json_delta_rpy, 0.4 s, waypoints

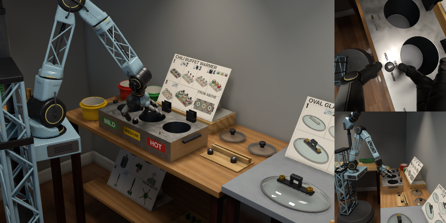R 505 45 149, 8 47 -88, 100 -6 6, 42, tips 0 -34 175, 30 124 157, 0 31 177, -30 126 156. Base. Camera -287 -1910 1066, 41 82 -39, 90 -44 0

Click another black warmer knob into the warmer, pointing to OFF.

{"arm": {"position": {"x": 40.3, "y": -50.6, "z": 25.4}, "rotation": {"roll": -1.7, "pitch": 0.1, "yaw": -10.1}, "grip": 0.29, "thumb": {"thumb_x": 0.0, "thumb_y": -0.8, "thumb_z": 0.7}, "index": {"index_x": 0.0, "index_y": 0.6, "index_z": 0.5}, "middle": {"middle_x": 0.0, "middle_y": 1.1, "middle_z": 1.0}, "ring": {"ring_x": 0.0, "ring_y": -0.3, "ring_z": 0.3}}, "base": {"forward": 0.2, "left": 0.0, "turn_left": 0.0}}
